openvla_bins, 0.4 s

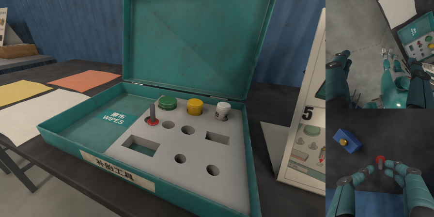R 544 -79 474, -1 85 53, -97 -13 20, 23, tips 0 -21 145, 12 19 146, -12 19 146. L -390 -259 -41, 0 85 52, 85 -28 44, 126, tips 0 75 145, 12 -74 147, -12 -74 147. Base. Head -31 32. Camera 241, 0 -85 -52

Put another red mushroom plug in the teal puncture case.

128 132 131 128 127 129 52 128 128 128 128 130 129 128 130 129 128 128 128 128 128 128 255 128 128 128 128 128 128 128 128 128 128 128 128 128 128
